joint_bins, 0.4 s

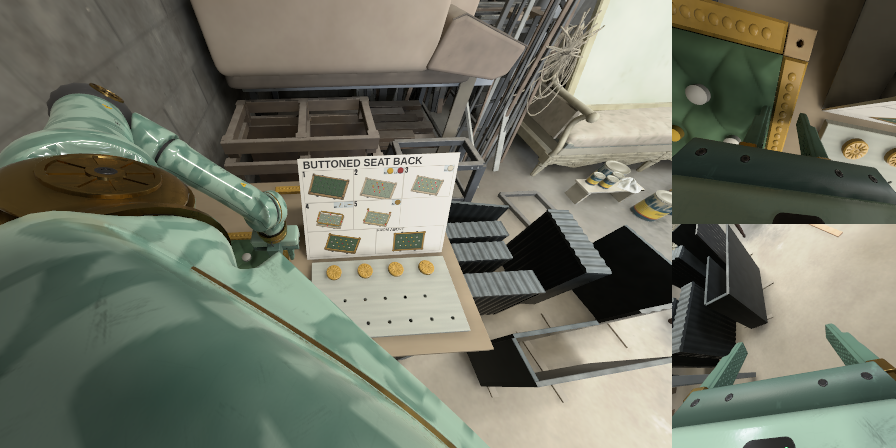R joints -31 18 4 47 21 31 21, 77 -500 655, 64 -37 -68, -65 -74 -20, 110. L joints 60 85 -111 131 62 -64 125, 205 365 901, 1 1 -100, 72 -70 0, 37. Torso joints 451. Base. Head 43 54. Camera 87 49 1479, 43 40 -81, 68 -73 0

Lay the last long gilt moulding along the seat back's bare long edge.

128 128 128 128 128 128 128 255 135 140 135 141 144 116 122 80 128 128 128 128 128 128
